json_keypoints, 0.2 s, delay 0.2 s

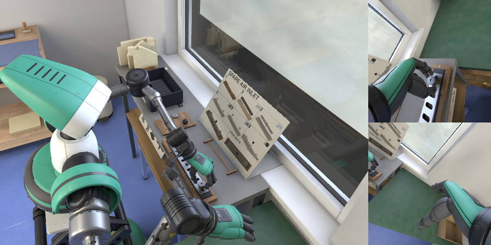R 329 -497 333, 0 0 -100, 100 0 0, 96, tips 15 -12 123, 21 106 124, 4 106 125, -13 107 122, -28 104 102. L 451 -162 54, 0 0 -100, -69 72 0, 31, tips 15 -24 125, 24 -70 125, 6 -71 125, -10 -40 63, -22 -39 58. Base. Camera 123 -771 981, 29 69 -67, 92 -39 0
{"right": {"points": [328.6, -497.2, 453.4, 270.6, -497.2, 333.4, 386.6, -497.3, 333.4], "thumb": [14.9, -12.0, 123.1], "index": [21.1, 105.6, 124.2], "middle": [3.9, 106.3, 125.3], "ring": [-12.6, 106.7, 121.6], "little": [-28.2, 104.3, 102.2]}, "left": {"points": [450.4, -162.1, 174.5, 433.2, -143.8, 54.4, 468.5, -180.7, 54.6], "thumb": [15.1, -24.0, 124.8], "index": [24.1, -69.6, 125.0], "middle": [6.3, -70.5, 125.4], "ring": [-9.7, -40.4, 63.5], "little": [-21.8, -39.4, 58.2]}, "base": [0.0, 0.0, 0.000]}

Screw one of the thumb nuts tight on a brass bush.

{"right": {"points": [328.8, -497.5, 453.0, 270.8, -497.4, 333.0, 386.8, -497.5, 333.0]}, "left": {"points": [451.1, -164.0, 174.9, 427.4, -166.3, 54.7, 477.0, -162.9, 55.2], "thumb": [15.2, -26.5, 124.8], "index": [24.1, -68.1, 125.5], "middle": [6.3, -68.6, 125.4], "ring": [-9.8, -40.5, 65.5], "little": [-21.5, -39.3, 59.2]}}
